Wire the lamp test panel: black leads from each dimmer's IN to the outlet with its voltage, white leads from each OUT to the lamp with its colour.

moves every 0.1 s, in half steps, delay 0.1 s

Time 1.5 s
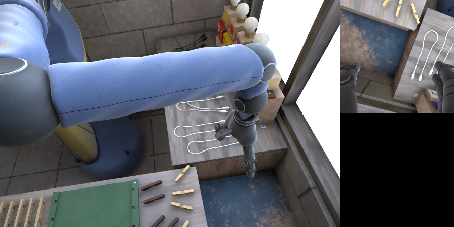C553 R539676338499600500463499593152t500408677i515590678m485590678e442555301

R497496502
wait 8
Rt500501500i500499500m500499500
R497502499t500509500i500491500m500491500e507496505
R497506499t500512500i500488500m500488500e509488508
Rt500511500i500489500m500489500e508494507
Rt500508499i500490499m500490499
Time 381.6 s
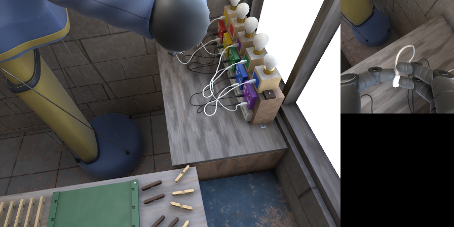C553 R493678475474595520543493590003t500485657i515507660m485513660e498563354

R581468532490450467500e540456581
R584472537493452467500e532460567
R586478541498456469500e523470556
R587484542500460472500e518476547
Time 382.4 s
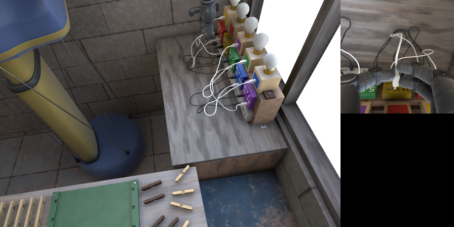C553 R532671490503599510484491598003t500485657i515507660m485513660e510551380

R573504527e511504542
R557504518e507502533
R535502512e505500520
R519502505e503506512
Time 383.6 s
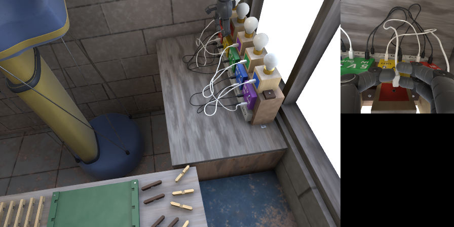C553 R548673495505599510483491598003t500485657i515507660m485513660e513551390

hold
hold
hold
hold
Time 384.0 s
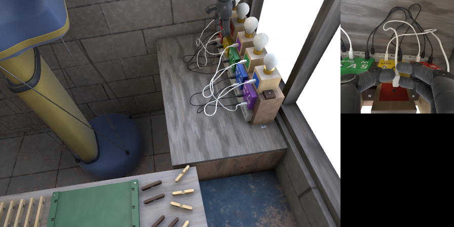C553 R548673495505599510483491598003t500485657i515507660m485513660e513551389

hold
hold
R501500502498502501500
R505502501
R505502501499502503500
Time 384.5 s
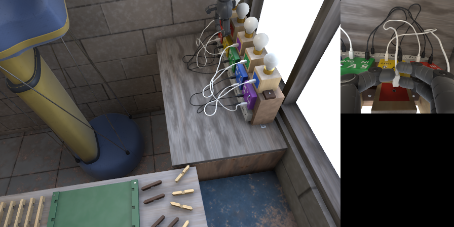C553 R549673495504599510484491598003t500485657i515507660m485513660e513551391

R507498500
R508496502
R506496503
hold
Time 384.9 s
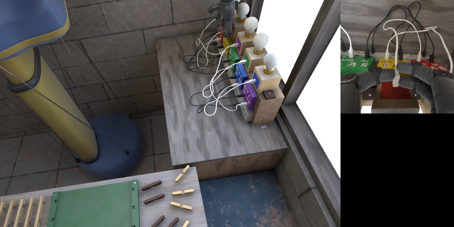C553 R551674495503599510484491598003t500485657i515507660m485513660e513551391

hold
hold
R501496502
R505496501
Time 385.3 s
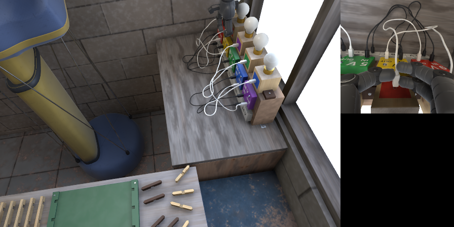C553 R551674496503599510484491598003t500485657i515507660m485513660e513552392

R508496502
R511496503
R513496502
R514496504
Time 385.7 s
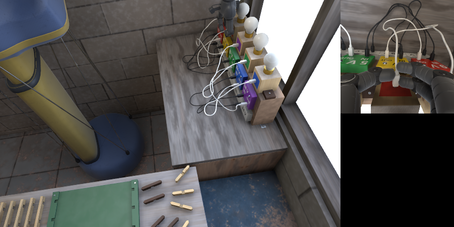C553 R552674496503599510484491598003t500485657i515507660m485513660e513552392

R514496504
hold
hold
R514496504499500505500
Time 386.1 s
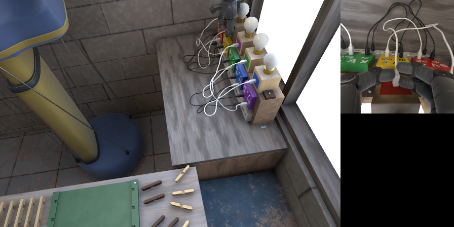C553 R553674496503599510484491598003t500485657i515507660m485513660e513552393

R514494504498500513500
R514494504499500505500
R514496504500500493500
R513498502503500485500
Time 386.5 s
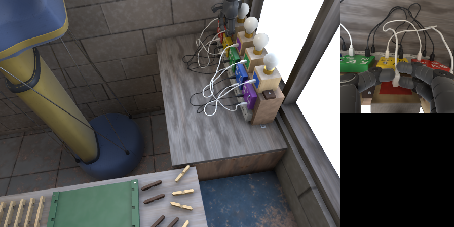C553 R553674496501600509484491598003t500485657i515507661m485513660e513552394

R513500502502500483500
R514498504501502495500
R514496504500502507500
R514494504498500508500
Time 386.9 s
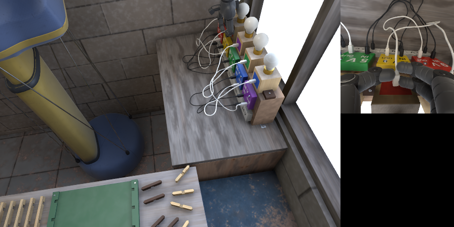C553 R553674496505599510484491598003t500485657i515507660m485513660e513552392

hold
R514496504
hold
R498498501
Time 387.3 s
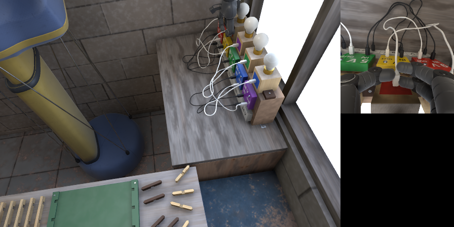C553 R553674496504600509484492598003t500485657i515507660m485513660e513552393

hold
hold
hold
hold
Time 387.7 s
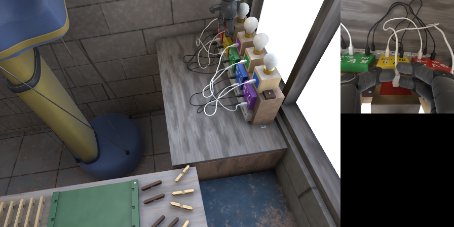C553 R553674496504600509484492598003t500485657i515507660m485513660e513552393

R496496500
hold
hold
hold
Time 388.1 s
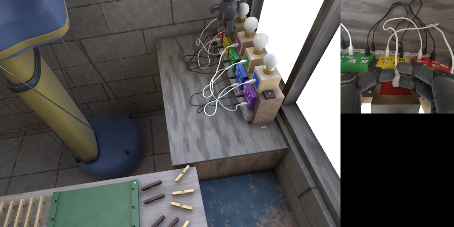C553 R553674496504600509484492598003t500485657i515507660m485513660e513552392

Rt500516491
Rt500510494i500492494m500491495
Rt500498500i500507498m500503498
Rt500489501i500517500m500512500
Rt500487502i500518500m500513500
Rt500489502m500511501
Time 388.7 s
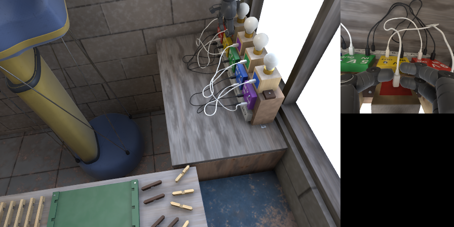C553 R553674495504600509484492598022t500477658i515520660m485522660e513552392

Rt500496501i500506500m500504500
Ri500501500
Rm500499500
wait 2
R501496502
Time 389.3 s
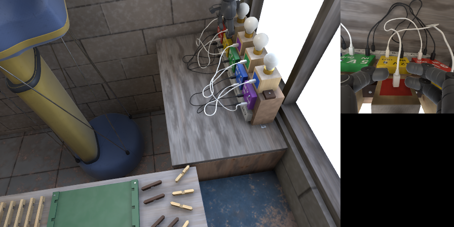C553 R553674496504600509484492598031t500473659i515526660m485526660e513552392

R505496501
R498492501
R487490501
R481484499
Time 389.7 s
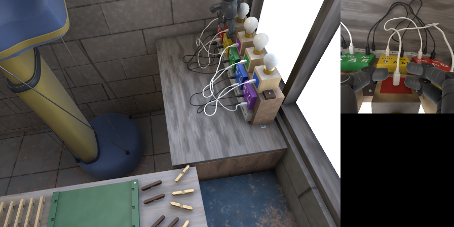C553 R553673496504600509484492598031t500473659i515526660m485526660e513552392

R477478497
R462468494
R446462494
R430458494
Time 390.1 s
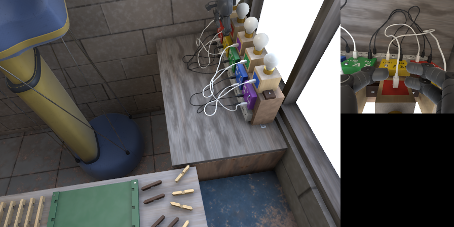C553 R547668494504600509484492598031t500473659i515526660m485526660e513550389

R420458493e493482472
R414462492501500502500e494484473
R417464492e493488472
R421470490e494494478
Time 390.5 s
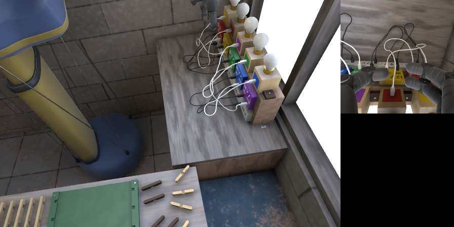C553 R530661493504599510484491598031t500473659i515526660m485526660e511546383

R430464494e496482486
R444476495
R464484498
R481490499
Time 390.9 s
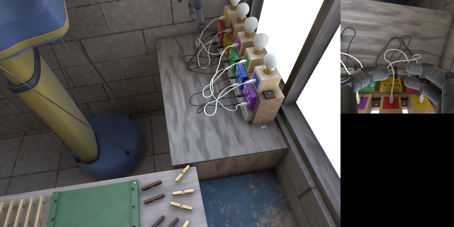C553 R517654491504599510484491598031t500473659i515526660m485526660e510543379

Re502468508
hold
hold
hold
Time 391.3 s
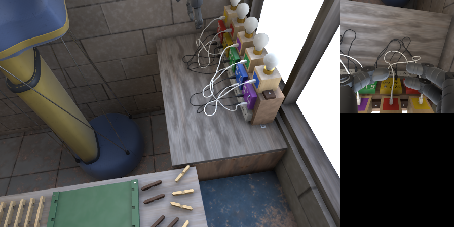C553 R516654491503599509484491598031t500473659i515526660m485526660e510542379

hold
hold
hold
hold
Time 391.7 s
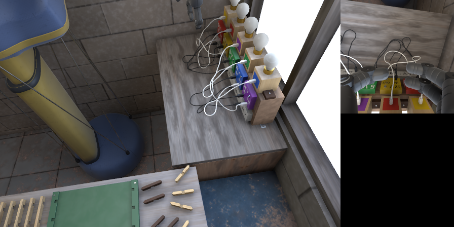C553 R516654491503599509484491598031t500473659i515526660m485526660e510542379

hold
hold
hold
hold
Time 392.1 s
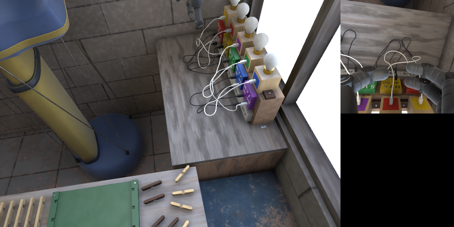C553 R516654491503599509484491598031t500473659i515526660m485526660e510542379

done
